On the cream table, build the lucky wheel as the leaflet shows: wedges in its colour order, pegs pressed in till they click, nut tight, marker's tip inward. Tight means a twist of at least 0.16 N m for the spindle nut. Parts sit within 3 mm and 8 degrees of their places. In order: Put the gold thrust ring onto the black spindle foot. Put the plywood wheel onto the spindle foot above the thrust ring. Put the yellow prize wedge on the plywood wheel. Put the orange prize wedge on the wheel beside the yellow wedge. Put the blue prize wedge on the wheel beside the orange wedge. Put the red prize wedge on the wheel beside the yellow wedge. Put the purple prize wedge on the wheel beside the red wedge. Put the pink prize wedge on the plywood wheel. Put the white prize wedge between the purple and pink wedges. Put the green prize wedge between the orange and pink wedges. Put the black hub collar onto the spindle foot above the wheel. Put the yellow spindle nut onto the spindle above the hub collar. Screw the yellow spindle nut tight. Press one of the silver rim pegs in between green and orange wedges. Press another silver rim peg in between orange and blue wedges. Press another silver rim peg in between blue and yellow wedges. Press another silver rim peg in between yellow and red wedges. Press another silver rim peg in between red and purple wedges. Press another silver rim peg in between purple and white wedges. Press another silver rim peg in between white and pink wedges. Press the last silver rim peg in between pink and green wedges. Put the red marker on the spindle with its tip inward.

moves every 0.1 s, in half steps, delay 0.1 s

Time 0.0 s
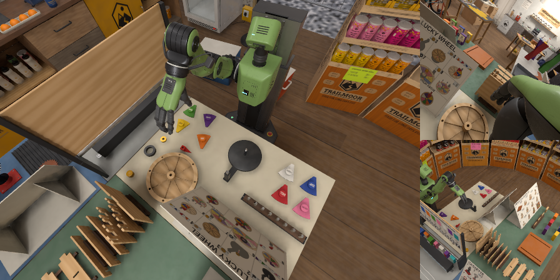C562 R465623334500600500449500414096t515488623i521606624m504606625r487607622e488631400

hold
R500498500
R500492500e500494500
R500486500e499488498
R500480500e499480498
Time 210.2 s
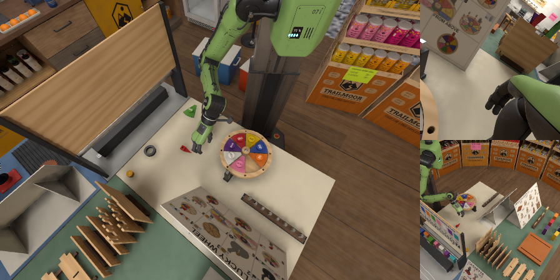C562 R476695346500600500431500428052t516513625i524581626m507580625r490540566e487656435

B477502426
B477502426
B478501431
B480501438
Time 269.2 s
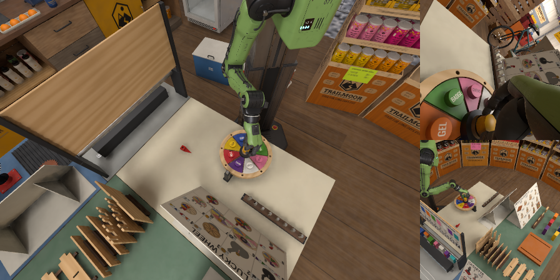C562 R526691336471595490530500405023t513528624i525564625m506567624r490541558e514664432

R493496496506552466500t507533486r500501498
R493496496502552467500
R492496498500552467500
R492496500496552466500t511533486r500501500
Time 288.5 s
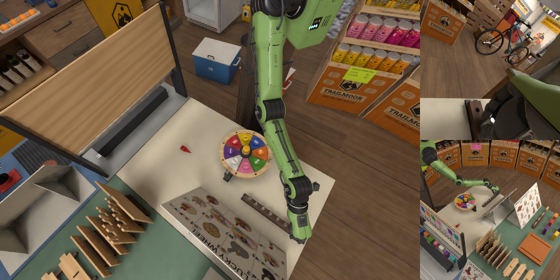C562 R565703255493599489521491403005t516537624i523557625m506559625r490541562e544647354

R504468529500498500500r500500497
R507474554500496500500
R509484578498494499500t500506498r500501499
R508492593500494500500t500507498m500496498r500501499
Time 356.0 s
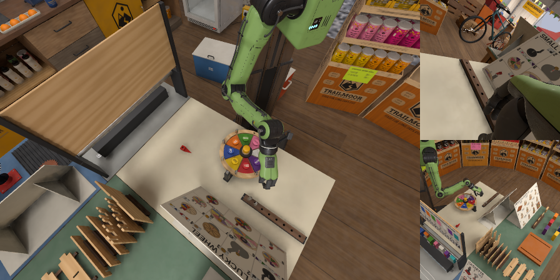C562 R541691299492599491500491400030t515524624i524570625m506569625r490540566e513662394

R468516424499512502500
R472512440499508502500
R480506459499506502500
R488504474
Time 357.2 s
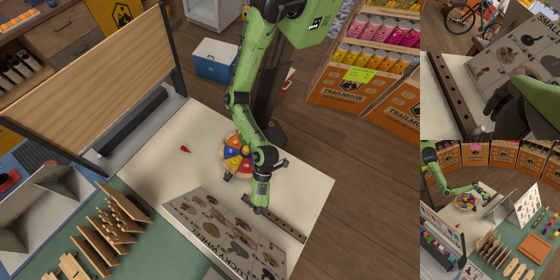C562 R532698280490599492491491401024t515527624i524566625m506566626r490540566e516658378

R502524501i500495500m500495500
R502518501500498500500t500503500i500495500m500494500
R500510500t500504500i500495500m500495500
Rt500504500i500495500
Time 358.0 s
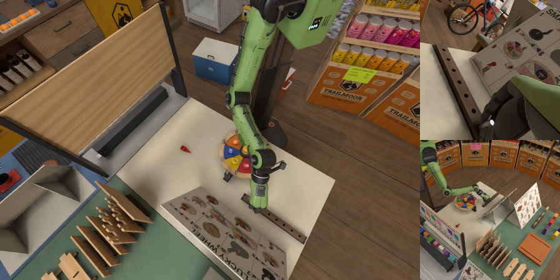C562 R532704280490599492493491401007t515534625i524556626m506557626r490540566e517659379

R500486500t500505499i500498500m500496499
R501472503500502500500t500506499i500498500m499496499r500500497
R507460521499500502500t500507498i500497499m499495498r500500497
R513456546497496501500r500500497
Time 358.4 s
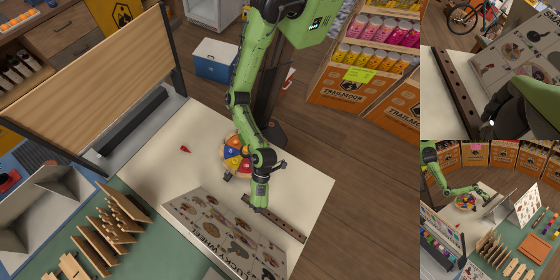C562 R532701280490599492492491401006t515534625i524555626m506556626r490540563e516659379

R521458570497492501500t500508498i499496499m500494498r500500497
R527462586500490500500t500509498i499495499
R530466594500488500500t500510497m500494498r500501498
R532470595500486500500r500501498
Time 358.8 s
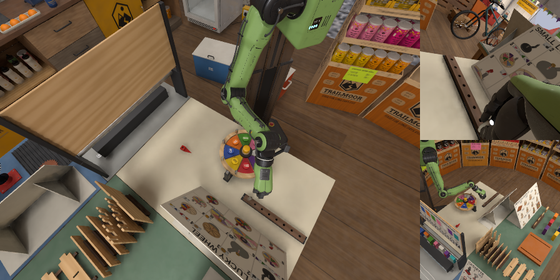C562 R536692293490599490498489401005t515535625i524554625m506555626r490540559e512661389

R532474595500482500500t500508498i499497499m500495498
R531478597502482501500t500506498i499498499m500496498r500502499
R533484598502480501500t500504499r500501501
R533492598503478499500t500504499m500497499r500500503
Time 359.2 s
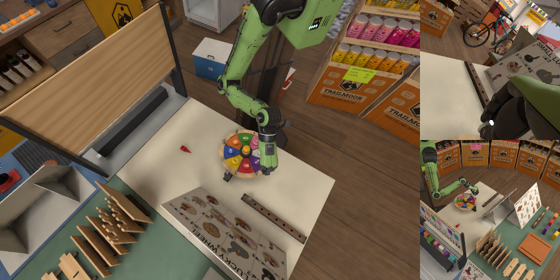C562 R542685314491599488509489401005t515534625i524554626m507555626r490542557e508662405

R532508595503478499500t500504499i500499500
R531524593503478499500r500499503
R528530580503482499500
R522526564503486499500t500504499
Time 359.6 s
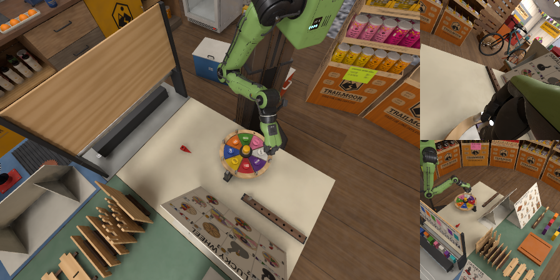C562 R549687334493599488525490404006t515534625i524555626m507555626r490541560e509661425

R517522544503492499500t500503499r500500501
R510518525501496498500r500500502
R506512512i500499499m499498498
hold
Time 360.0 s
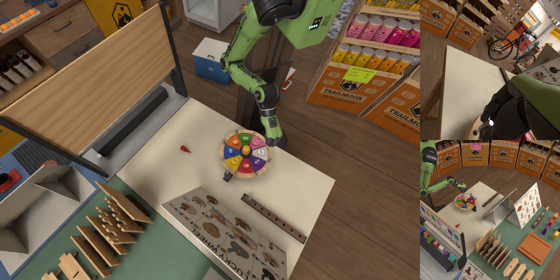C562 R552691344494599488532491406006t515533625i524555626m507555626r490541562e513659437

R502500501502500501500t500504499
Rt500508498i499497499m500496499r500500499
Rt500511497i499496499m500495498r500500497
Rt501514496i499494498m500493497
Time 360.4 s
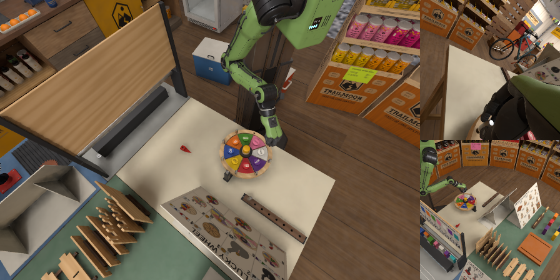C562 R552692345494599489533492406005t515534624i524555625m506555626r490541563e514659437

R501502498506508496500t501518494i498492497m499490496r500500497
R502504496512514494500t501519493i498491496m499490495r500501497
R502508496t500513496i498494498m500493497
R501508498504502500500r500501498
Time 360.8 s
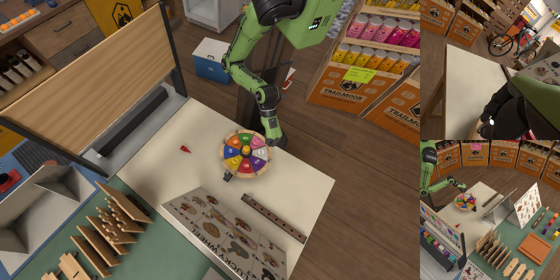C562 R553692345496600494527495404003t516536624i524554625m506554626r490542558e515660435

R497506501502502501500r500501498
R494502499m499493496
R492502498500502500500
R495502497
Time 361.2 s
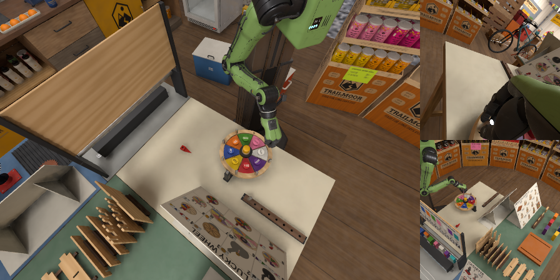C562 R552693345496600495526496403003t515536624i524554625m506554626r490543556e514660434

R501504498
R506504501500498500500t500513495m500492496
Rt500515494i498492497
R502504501t500512496i499494498m500493497
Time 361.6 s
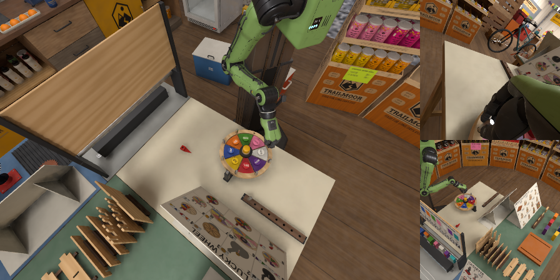C562 R552694344496600495526496403003t515536624i524554625m506554626r490543556e515660434

Rt500514495i498493497m499492496
Rt500516494i498492497
Rt501518493i498491496m499491495
hold
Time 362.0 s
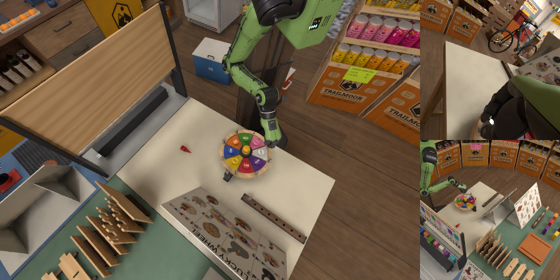C562 R552694344496600495526496403003t515536624i524554625m506554625r490543556e515660435

hold
R499504502497502496500
R499510502494502495500
R499514502
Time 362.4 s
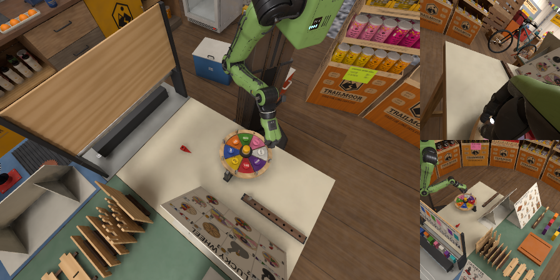C562 R552694345497600494525495403002t516537624i524553625m505554625r490543556e514660435

R499520502
R500524500
R500524500t500516495m500490496
R500518500
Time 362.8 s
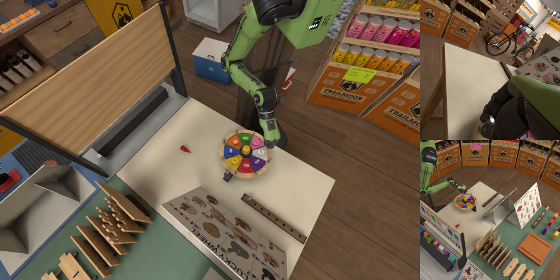C562 R552696345499600492525493404001t516537623i524553625m505554625r490543556e514659437

R499514502
R499506502t501517494
R499498502
R502498501
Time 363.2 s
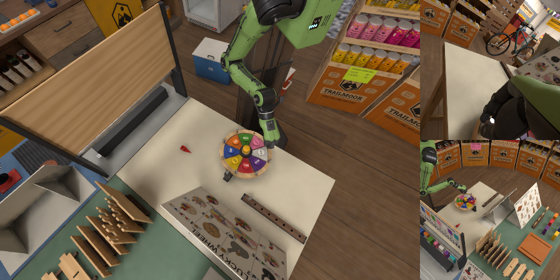C562 R552696345499600492525493404001t516537624i524553625m505554625r490543556e513659437

R502498501
hold
R502500501
hold
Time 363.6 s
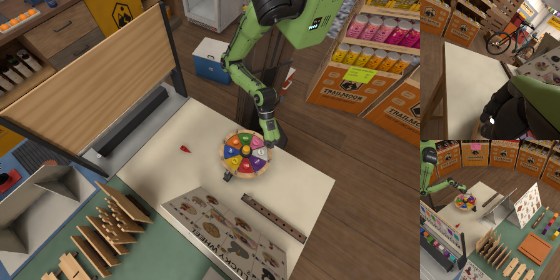C562 R552696345499600493525493403001t516537624i524553625m506554626r490543556e513659437

hold
R506498483500502500500t501513496i498494498m500492496
R508496464500504500500t500504499i499498500m500497499
R508496446500506500500t500499500i500501500m500501500
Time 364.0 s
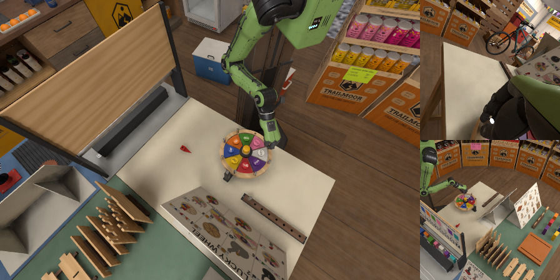C562 R553696342499600493524493403002t516537624i525554625m506554626r490543556e514660436

R504498437500508500500t499498500i500501499m500503500
R495498433500510500500t498498500i500502499m500504500
R488500437500512500500
R486500451500512500500
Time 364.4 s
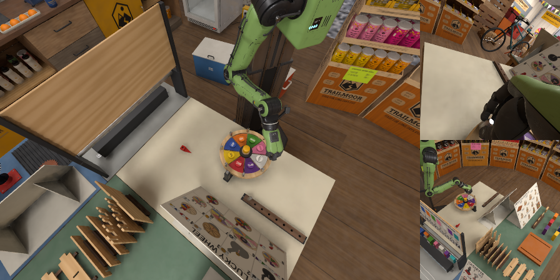C562 R553695329498600493518493402008t516534624i525556625m506557626r490543556e517664423

R489498468500508500500
R492498485
hold
hold
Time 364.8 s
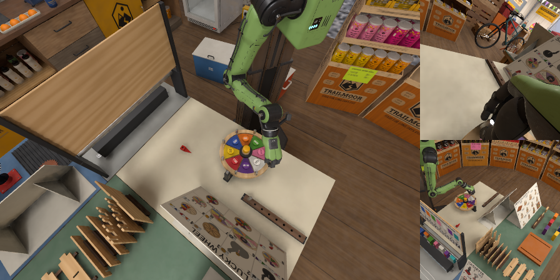C562 R551695323498600493513494401009t516534624i525557625m505558626r490543556e516664415

R500500500
R500498500t500496500i500505500m500505500r500500501
R500484500498502499500t500489500i500512501m500512500r500498505
R497470496t500491500r500497506
R487462480497508501500i499507500m501507500r500498506
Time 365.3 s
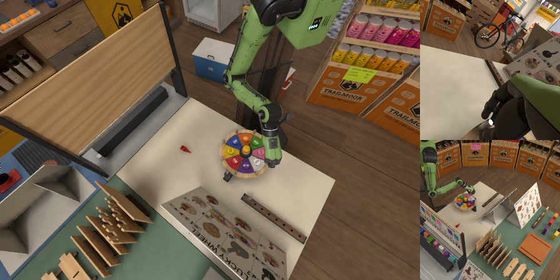C562 R550694323498600493512493401018t515529624i525562625m506563626r490542558e515664415

R475460459499514502500r500500505
R463474435498518504500
R452492421497520505500r500500502
R447504417497520505500
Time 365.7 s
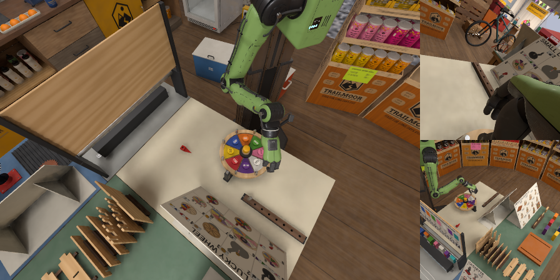C562 R545687315496600491504492400030t515524624i524569625m506570626r490541565e512663405

R447510417498520504500
R448518419498518504500
R451524423500514504500
R456528434501510503500
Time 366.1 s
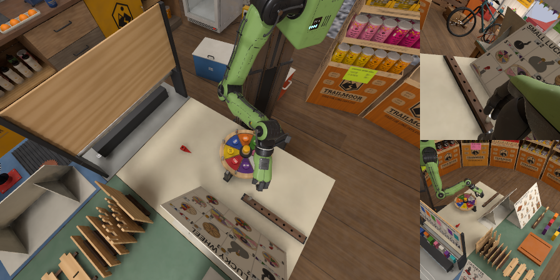C562 R534689297492599492489491401031t515524624i524569625m506570626r490540566e509660391

R464528449499508502500
R475522465
R484512479499502502500
R492504489
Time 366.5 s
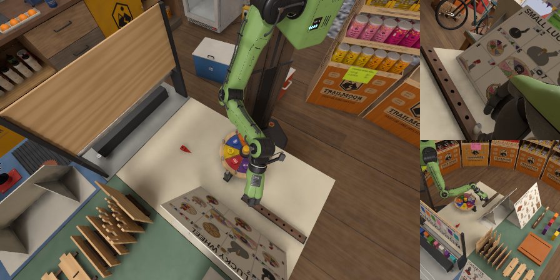C562 R526695286490599493483491402031t515524624i524569625m506570626r490540566e510658383

hold
hold
R499500502
hold
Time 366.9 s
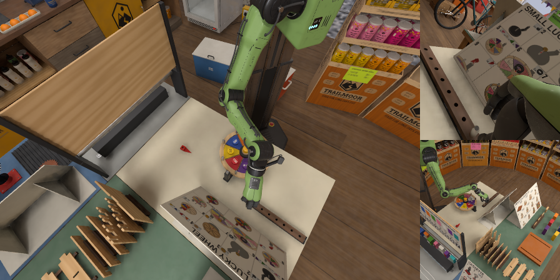C562 R525696284490599493483491402031t515524624i524569625m506570626r490540566e510658382

hold
R502502501501496503500
R503502499503490508500
R504504500504484511500
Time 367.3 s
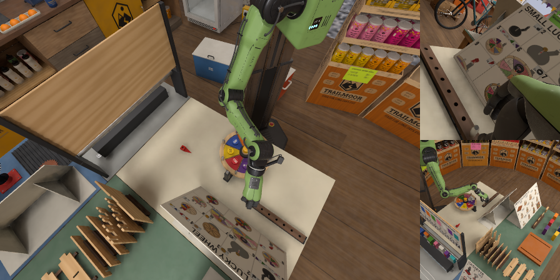C562 R525696285489599493484491402031t515524624i524569625m506570626r490540566e510658382

R506504501505482513500
R506506501504478515500
R506506501502474519500
R506508501502472519500
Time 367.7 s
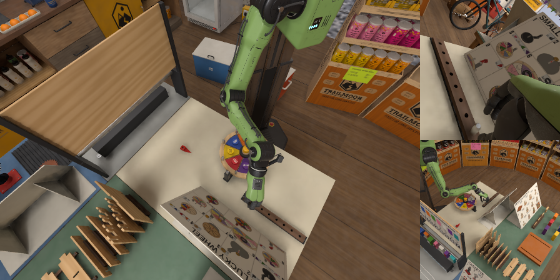C562 R526697285480598494499493400031t515524624i524569625m506570626r490540566e511658382

R506508501502474519500
R505508503501478516500
R504508502500480513500
R504514502500486509500
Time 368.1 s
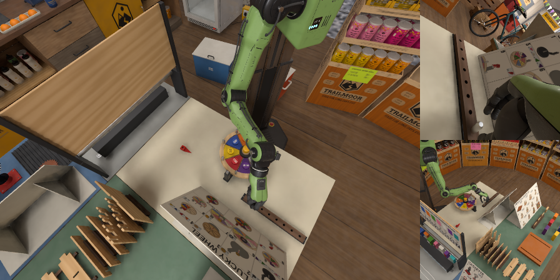C562 R527698285469594490519496402031t515524624i524569625m506570626r490540566e513659382

R504522502500490504500
R502524501501494503500
R500520500500496500500
R500512500
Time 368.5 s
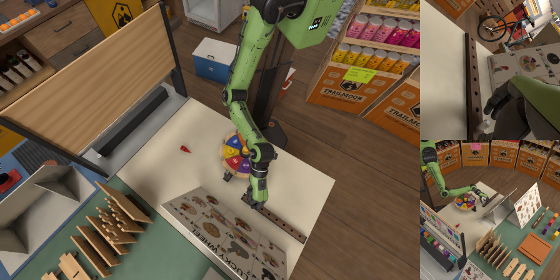C562 R527702285465593488527498404031t515524624i524569625m506570626r490540566e514660383

hold
R500500500500500500500
hold
Rt500504500i500497500m500495500
Rt500505500i500496500m500494500
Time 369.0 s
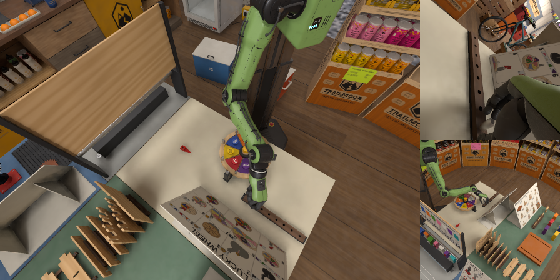C562 R527704285465593487528497404030t515524624i524569625m506570626r490540566e514660384

R502498501t500505500i500496500m500494500
R504492500t500504500i500496500m500494499
R504486500t499504500i500496500m500494499
R504482500t499504500i500496500m500495500
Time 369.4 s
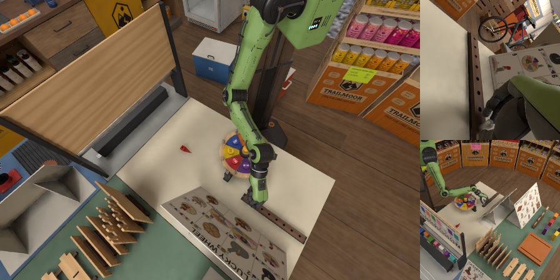C562 R527703285465593487528497404018t516530624i524564625m506562625r490540566e514660384

R506480501t500504500i500496500m500496500
R505472503500502500500t500505500i500496500m500497500
R505462509498504499500t500505500i500496500
R514454536500504496500t500501500i499500500
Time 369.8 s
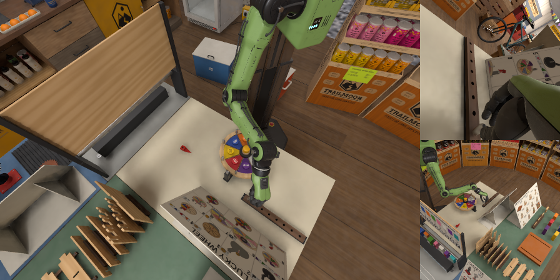C562 R529696286465593487526497404006t515536624i524558625m506556625r490540566e513659383

R524450565499504493500t500505498i499498499m500497499r500500499
R531448584498504490500t500501500i500498500m500499500r500500501
R532454591499502488500t500503499i500499500m500499500r499500500
R536470595500500487500t501506498i500498499m500498499r500500498
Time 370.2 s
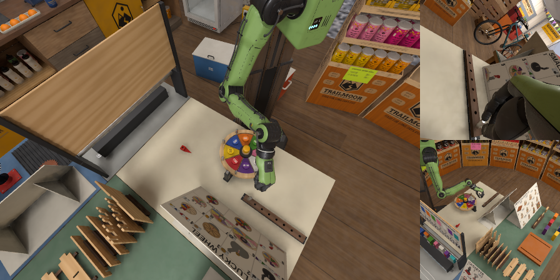C562 R534687299470595487524494403002t515539624i523557625m506555625r490540566e510660391

R539488599503496486500t501509497i499496498m499496498r500500497
R540504601503494486500i500497499r500500497
R540514601503492486500t500504499i500498500m500498499r500500497
R538518601503490484500t500497501i500501501m500501501r500500497
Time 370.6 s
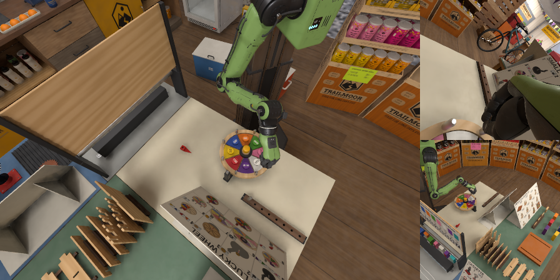C562 R542685320481597486527492404000t516544622i523555624m506553624r490540563e508662407

R538520596505490485500r500500497
R534520585504492487500t499495502i500500501m500503501r500500505
R529520569503494488500
R519520547503496493500i501500500
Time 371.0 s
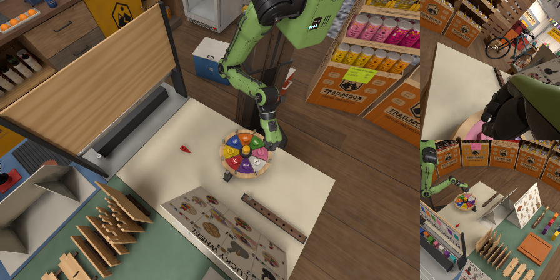C562 R551689341493599488532491406001t515539624i523555626m506555625r490540565e511660433

R512518526
R508512511
R503506504501500498500
hold
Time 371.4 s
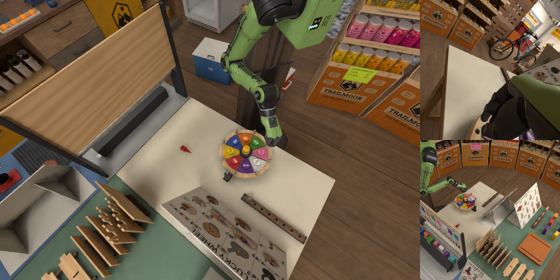C562 R552692345494599489533491406002t515538624i524555625m506556625r490540566e513659437

hold
R501484498500502500500t500495500i500504500m500504500
R498468490500504500500t500487500i500513500m500513500
R485468462499510502500t500487500i500513500m500513500
